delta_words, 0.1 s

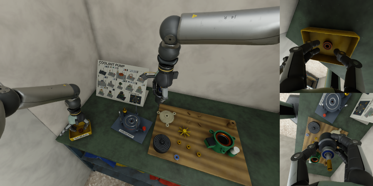R 100 433 413, -1 100 0, -14 0 99, 43, tips 0 -28 145, 23 21 145, 0 32 146, -23 23 146. L -393 741 402, -12 98 -17, 91 18 37, 38, tips 0 30 145, 23 -26 146, 0 -26 146, -23 -102 129. Base. Head -1 45. Camera 1619, 0 71 70, 100 0 0

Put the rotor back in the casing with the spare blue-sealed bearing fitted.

R up 3 near 1 tipaway 0 close 15t500536483i500489496m500472490r500485495 L up 26 near 1 close 3t500497500i500500500m500500500r500500500 B500500500
